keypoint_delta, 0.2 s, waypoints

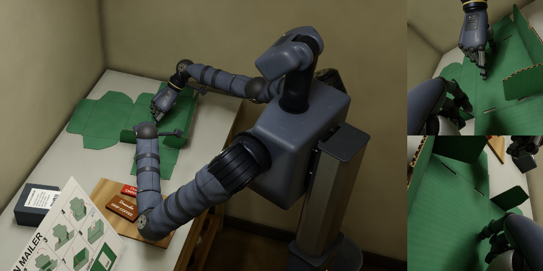R -107 1472 1677, -24 96 14, -51 -1 -86, 62, tips 9 -6 124, 12 98 125, 6 44 73, -10 40 65, -22 39 58. L -135 1413 1472, -3 98 18, 13 18 -98, 24, tips 16 -20 106, 17 -74 107, 6 -44 74, -10 -40 66, -21 -39 59. Base. Camera 1486, 3 68 73, 100 -4 0

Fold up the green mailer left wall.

R501515500502500494507501502t505503501i503499501m500500500r500500500l501500499 L499491464503498528515493518t500499500i500500501m500500499r499500500l501500500 B500500500
